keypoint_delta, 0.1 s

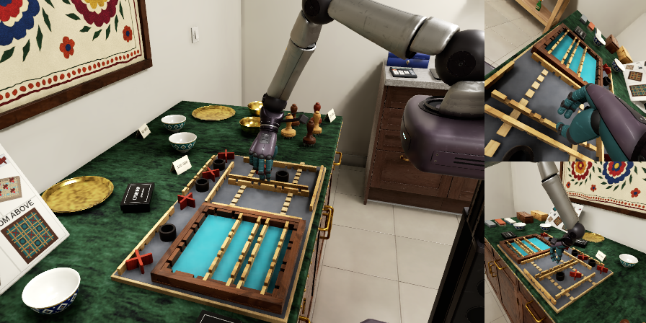R 76 569 1016, 0 100 0, -34 0 -94, 13, tips 15 33 124, 24 61 125, 6 61 125, -10 40 66, -22 39 60. Base. Camera 643, 0 46 89, 100 1 0

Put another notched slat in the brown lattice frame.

R502509507501501504500501494t500500500i500501500m500500500r500500500l500500500 B500500500
